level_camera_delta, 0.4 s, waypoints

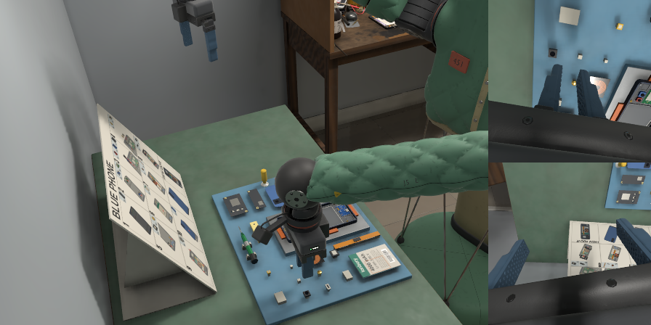R -154 486 1114, 0 100 0, 55 0 -84, 110. L 41 758 668, 0 100 1, -26 -1 97, 20. Camera 829, -6 60 80, 99 10 0

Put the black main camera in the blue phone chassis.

R500500500500500500500 L504512474499502501500
